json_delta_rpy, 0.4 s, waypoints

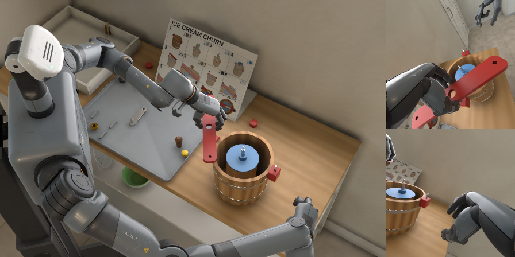R 694 -236 242, 5 49 -87, 68 62 38, 39, tips 17 19 124, 26 75 125, 6 75 124, -13 40 67. L 516 118 299, 0 -1 -100, -97 23 0, 38, tips 16 -20 123, 26 -74 124, 6 -74 124, -13 -42 57. Base. Camera 260 -834 1572, 13 59 -79, 97 -23 -2

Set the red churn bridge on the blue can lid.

{"right": {"position": {"x": -0.3, "y": -0.1, "z": 0.1}, "rotation": {"roll": 0.1, "pitch": 0.0, "yaw": 0.0}, "thumb": {"thumb_x": 0.1, "thumb_y": -0.2, "thumb_z": 0.0}, "index": {"index_x": -0.1, "index_y": 0.1, "index_z": 0.0}, "middle": {"middle_x": 0.0, "middle_y": 0.1, "middle_z": 0.0}, "ring": {"ring_x": 0.0, "ring_y": 0.0, "ring_z": 0.5}}, "left": {"position": {"x": 56.8, "y": -39.8, "z": 3.0}, "rotation": {"roll": 0.3, "pitch": -0.3, "yaw": 32.0}, "grip": 0.24, "thumb": {"thumb_x": 2.6, "thumb_y": -25.6, "thumb_z": -7.0}, "index": {"index_x": -1.0, "index_y": 13.8, "index_z": -2.9}, "middle": {"middle_x": 0.0, "middle_y": 13.0, "middle_z": -4.0}, "ring": {"ring_x": 0.2, "ring_y": 0.4, "ring_z": 0.1}}}
